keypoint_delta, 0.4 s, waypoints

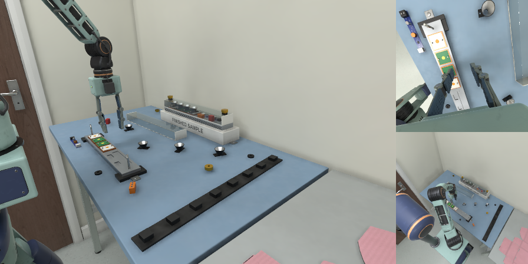R -337 274 866, 0 100 0, 80 0 61, 50. Base. Camera 355, -2 34 94, 100 4 0

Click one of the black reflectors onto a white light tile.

R504509662499501502502501498
